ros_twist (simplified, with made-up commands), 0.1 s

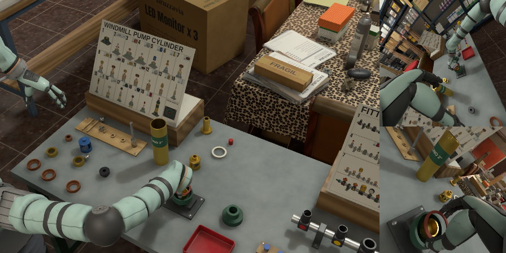R 491 -513 87, 0 1 -100, 96 29 0, 52, tips 13 7 105, 20 72 106, 5 71 105. L 339 -150 404, 0 0 -100, -50 87 0, 81, tips 13 10 103, 18 -89 104, 3 -90 105. Base. Camera -252 -999 1214, 62 38 -69, 51 -86 -1

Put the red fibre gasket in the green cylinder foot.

right_twist: {linear: {x: 0.006, y: 0.002, z: -0.008}, angular: {x: 0.00, y: 0.00, z: 0.00}}
right_gripper: {position: 0.038}
right_thumb: {thumb_x: 0.000, thumb_y: 0.000, thumb_z: 0.000}
right_index: {index_x: 0.000, index_y: 0.000, index_z: 0.000}
right_middle: {middle_x: 0.000, middle_y: 0.000, middle_z: 0.000}
left_twist: {linear: {x: 0.000, y: 0.000, z: 0.000}, angular: {x: 0.00, y: 0.00, z: 0.00}}
left_gripper: {position: 0.081}
left_thumb: {thumb_x: 0.000, thumb_y: 0.000, thumb_z: 0.000}
left_index: {index_x: 0.000, index_y: 0.000, index_z: 0.000}
left_middle: {middle_x: 0.000, middle_y: 0.000, middle_z: 0.000}
cmd_vel: {linear: {x: 0.000, y: 0.000}, angular: {z: 0.00}}
